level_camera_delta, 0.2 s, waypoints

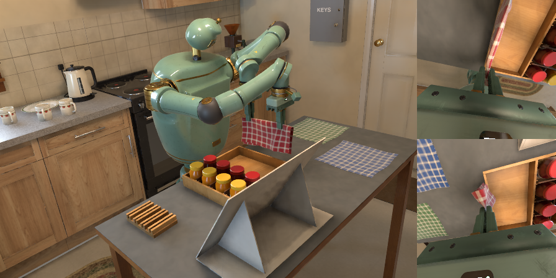R 229 519 1251, 1 100 1, -73 1 -69, 2. L 124 521 1365, 1 100 -1, -72 0 -70, 9. Base. Camera 716, -4 40 91, 100 9 0

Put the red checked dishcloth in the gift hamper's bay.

R483501481500500501501 L483500481500500500498
